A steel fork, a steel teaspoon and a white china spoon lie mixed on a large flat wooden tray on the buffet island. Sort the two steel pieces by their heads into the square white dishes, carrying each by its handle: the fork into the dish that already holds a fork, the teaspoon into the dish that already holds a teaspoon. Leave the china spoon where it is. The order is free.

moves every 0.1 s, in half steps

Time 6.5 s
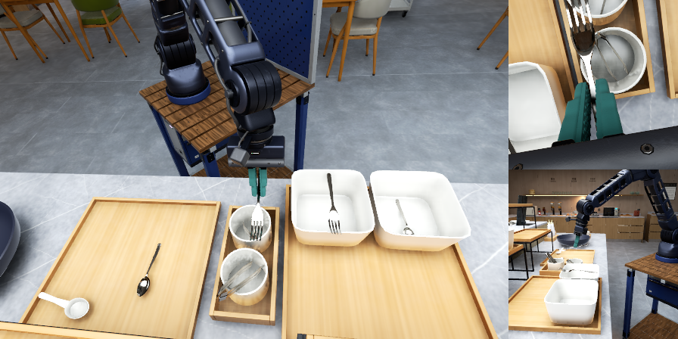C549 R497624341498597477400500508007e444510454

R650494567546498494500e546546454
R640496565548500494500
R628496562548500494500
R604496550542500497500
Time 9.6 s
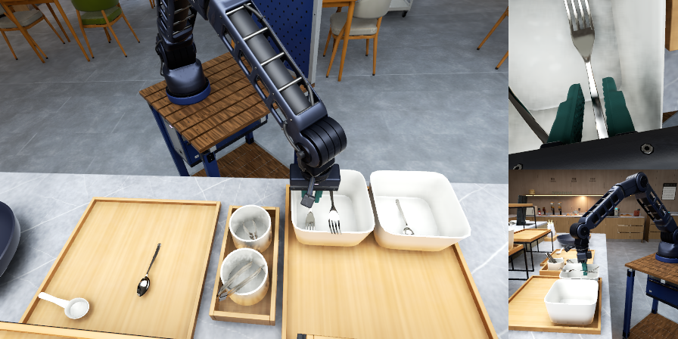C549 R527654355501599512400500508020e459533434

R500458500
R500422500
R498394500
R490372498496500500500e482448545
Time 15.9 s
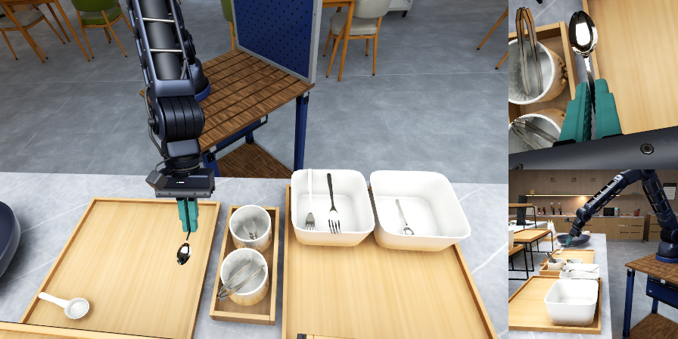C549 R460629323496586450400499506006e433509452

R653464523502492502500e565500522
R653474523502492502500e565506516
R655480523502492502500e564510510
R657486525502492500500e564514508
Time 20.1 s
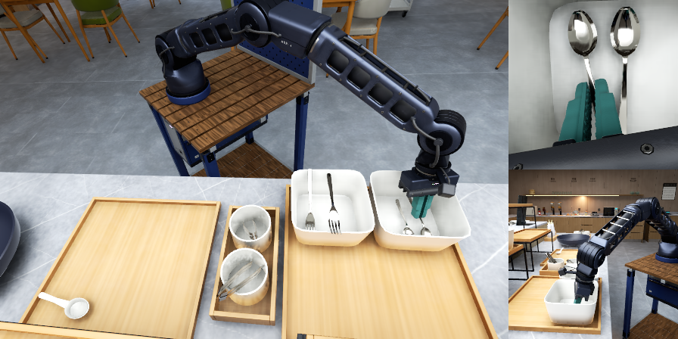C549 R595663345502596472401500490006e502569439

hold
hold
hold
hold
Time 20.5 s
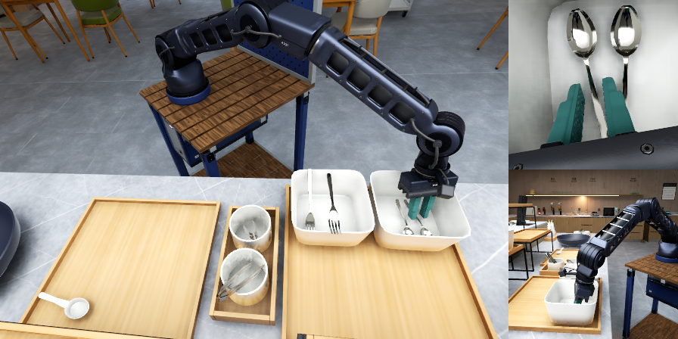C549 R595664345502596472401500490020e502570439

hold
hold
hold
hold
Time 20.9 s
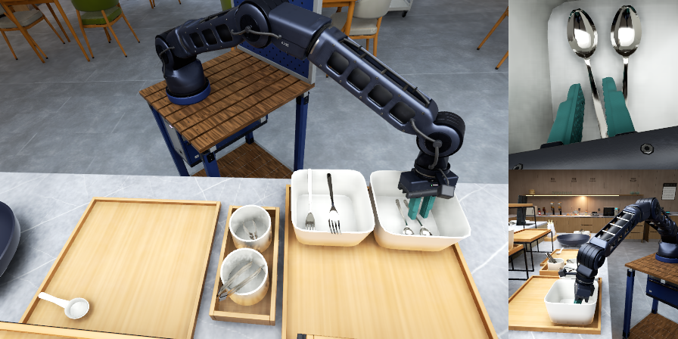C549 R595664345502596472401500490020e502570439

hold
R500484500
R500466500
R500436500
R500412500
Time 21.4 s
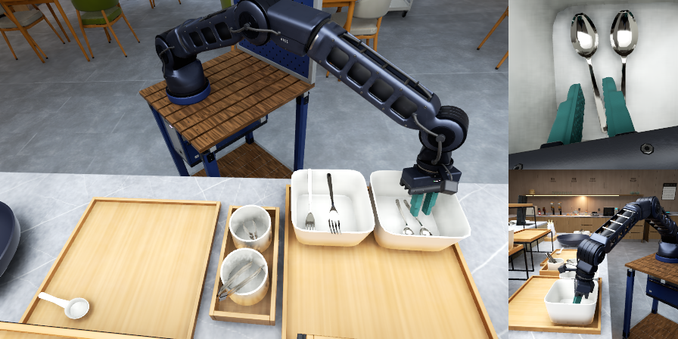C549 R595658345503596472401500490020e502568439

R498390500
R500376500500500500509
R498366502498500500500
R494362506494500500527
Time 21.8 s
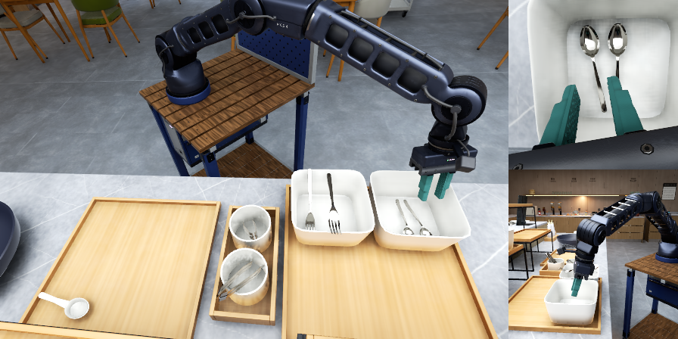C549 R595640345503596472401500490039e499562441

R483364517490500498500e475414543
R471370527486500498515
R461384535484500499500
R457402537484500499508
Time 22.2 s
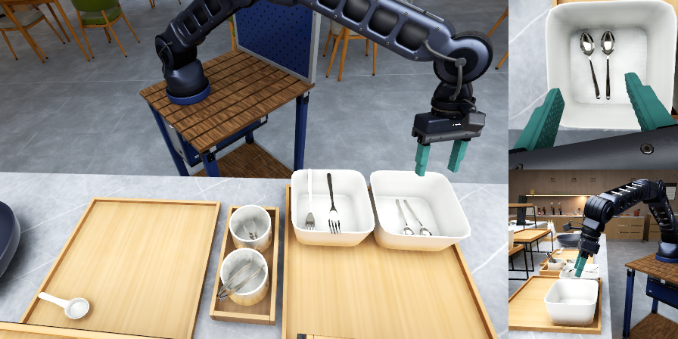C549 R590621348503594465401500490070e495548448

R463426533486500498500
R471446529490500498500
R481468517
R488484508496500500500
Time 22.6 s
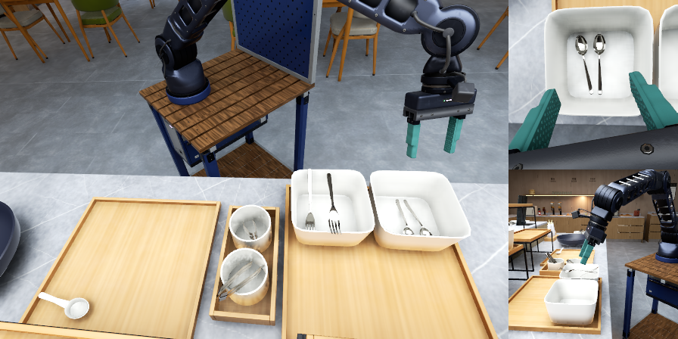C549 R586613353504592460401500490070e490535455

hold
hold
hold
hold
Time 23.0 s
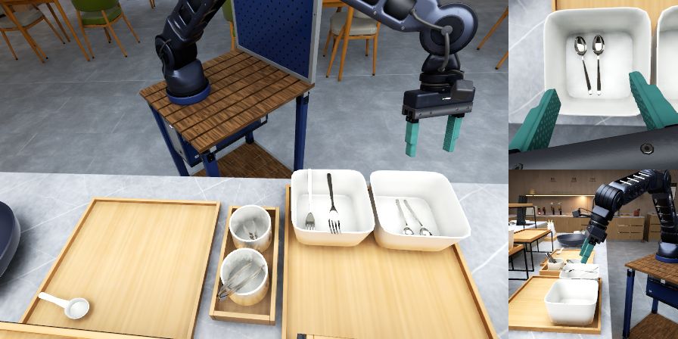C549 R586612353504591459401500490070e489534456

hold
hold
hold
hold
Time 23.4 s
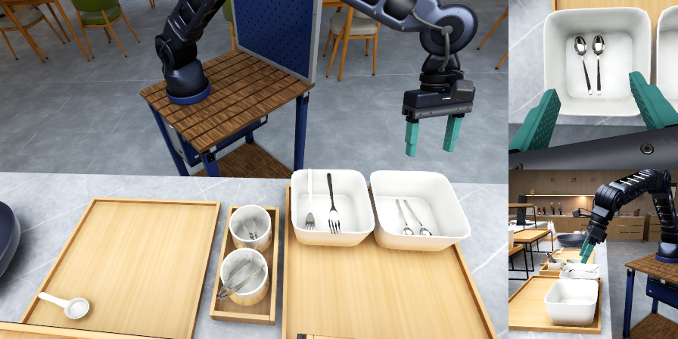C549 R586612353504591459401500490070e489534456

hold
hold
hold
hold
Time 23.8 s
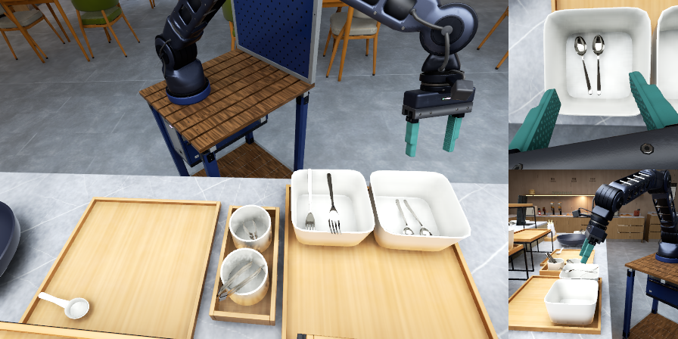C549 R586612353504591459401500490070e489534456

done
